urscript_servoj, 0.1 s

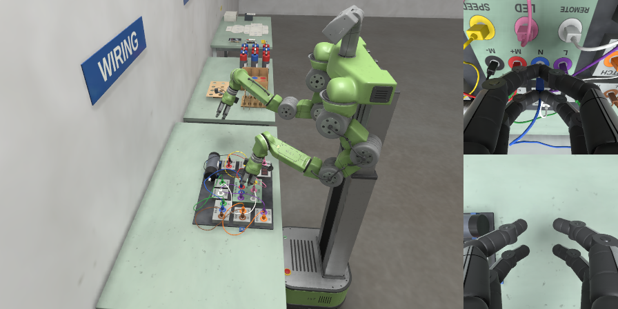R joints 20 -14 82 52 50 -121 114, 569 -335 1018, 40 0 -92, 0 -100 0, 29, tips 18 -23 147, 18 23 147, -18 23 147, -18 -23 147. L joints -22 -54 78 84 29 -110 -33, 404 98 897, 31 0 -95, 0 100 0, 0, tips 18 3 145, 18 -6 147, -18 -8 147, -18 7 147. Torso joints 731. Base. Camera 372 1277 1925, 7 -80 -59, -100 -8 0
servoj([0.3417, -0.2403, 1.4342, 0.9113, 0.8654, -2.1181, 1.9982]) # right
rq_move(195) # right
set_thumb([0.018, -0.023, 0.147]) # right
set_index([0.018, 0.023, 0.147]) # right
set_middle([-0.018, 0.023, 0.147]) # right
set_ring([-0.018, -0.023, 0.147]) # right
servoj([-0.3846, -0.9506, 1.3574, 1.4691, 0.5091, -1.9285, -0.5793]) # left
rq_move(255) # left
set_thumb([0.018, 0.003, 0.145]) # left
set_index([0.018, -0.006, 0.147]) # left
set_middle([-0.018, -0.008, 0.147]) # left
set_ring([-0.018, 0.007, 0.147]) # left
set_torso([0.731])
set_base([0.000, 0.000, 0.0000])

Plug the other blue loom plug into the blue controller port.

servoj([0.3424, -0.2435, 1.4363, 0.9136, 0.8665, -2.1190, 1.9983]) # right
rq_move(196) # right
servoj([-0.3875, -0.9376, 1.3110, 1.4585, 0.4777, -1.8680, -0.6010]) # left
set_thumb([0.018, -0.034, 0.115]) # left
set_index([0.018, 0.046, 0.094]) # left
set_middle([-0.018, 0.043, 0.097]) # left
set_ring([-0.018, -0.044, 0.095]) # left
